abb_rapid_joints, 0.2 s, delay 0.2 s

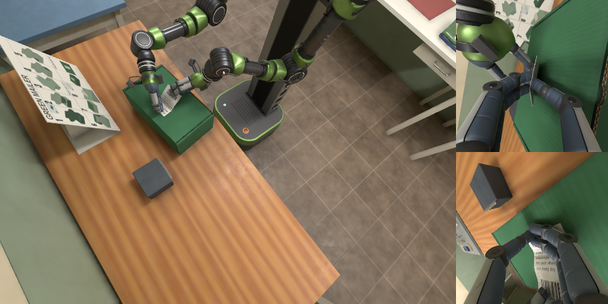R joints -7 27 72 67 -66 108, 692 17 147, 20 51 -84, -30 -78 -55, 0, tips 0 -5 145, 12 4 146, -12 3 146. L joints -21 3 111 11 -87 16, 602 6 177, 86 -29 -42, -48 -18 -86, 0, tips 0 6 143, 12 -7 145, -12 -8 146. Torso joints 635. Base. Camera 808 483 934, -28 -19 -94, -79 60 12
T_ROB_R: MoveAbsJ [-7.3,27.0,72.1,66.8,-65.9,108.2], vmax, fine, tool0;
T_ROB_R: g_MoveTo 0.0;
T_ROB_R: Set_thumb [0.0,-4.6,144.9];
T_ROB_R: Set_index [11.5,4.2,145.8];
T_ROB_R: Set_middle [-11.5,3.4,145.5];
T_ROB_L: MoveAbsJ [-20.7,3.3,111.1,11.3,-87.2,15.9], vmax, fine, tool0;
T_ROB_L: g_MoveTo 0.0;
T_ROB_L: Set_thumb [0.0,6.5,143.2];
T_ROB_L: Set_index [11.5,-7.3,145.4];
T_ROB_L: Set_middle [-11.5,-7.5,145.5];
Set_torso [634.9];
Set_base [0.0,0.0,0.0];

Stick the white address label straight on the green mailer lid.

T_ROB_R: MoveAbsJ [-7.4,27.0,71.9,66.8,-65.8,108.0], vmax, fine, tool0;
T_ROB_R: Set_thumb [0.0,-3.3,144.8];
T_ROB_R: Set_index [11.5,3.4,145.8];
T_ROB_R: Set_middle [-11.5,2.8,145.6];
T_ROB_L: MoveAbsJ [-21.1,2.5,112.6,11.1,-87.7,16.3], vmax, fine, tool0;
T_ROB_L: g_MoveTo 4.0;
T_ROB_L: Set_thumb [0.0,11.0,143.4];
T_ROB_L: Set_index [11.5,-12.2,145.3];
T_ROB_L: Set_middle [-11.5,-12.4,145.5];
Set_base [0.1,0.0,0.0];
